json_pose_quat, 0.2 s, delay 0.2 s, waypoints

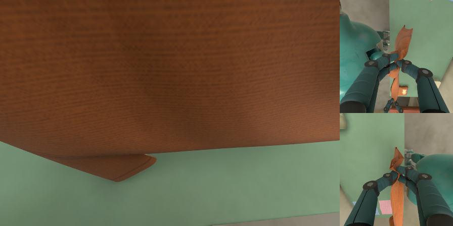R 258 -183 391, 0 0 -100, -100 -7 0, 0, tips 0 -5 146, 12 8 146, -12 9 147. L 235 115 467, -1 0 -100, 100 7 -1, 0, tips 0 8 145, 12 -3 147, -12 -3 146. Base. Head 0 49. Camera 186 0 234, 66 0 -75, 0 -100 0
{"right": {"position": [0.258, -0.183, 0.391], "rotation": [0.002, 0.732, -0.681, 0.000], "gripper": 0.000, "thumb": [0.000, -0.005, 0.146], "index": [0.012, 0.008, 0.146], "middle": [-0.012, 0.009, 0.147]}, "left": {"position": [0.235, 0.115, 0.467], "rotation": [0.002, -0.682, -0.732, 0.001], "gripper": 0.000, "thumb": [0.000, 0.008, 0.145], "index": [0.012, -0.003, 0.147], "middle": [-0.012, -0.003, 0.146]}, "base": [0.000, 0.000, 0.000], "head": [0.001, 0.851]}

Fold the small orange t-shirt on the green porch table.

{"right": {"position": [0.283, -0.182, 0.376], "rotation": [0.004, 0.732, -0.681, -0.001], "thumb": [0.000, 0.022, 0.129], "index": [0.012, -0.012, 0.137], "middle": [-0.012, -0.012, 0.137]}, "left": {"position": [0.260, 0.117, 0.451], "thumb": [0.000, -0.016, 0.130], "index": [0.012, 0.017, 0.136], "middle": [-0.012, 0.015, 0.136]}, "base": [-0.001, 0.000, 0.000], "head": [-0.010, 0.845]}
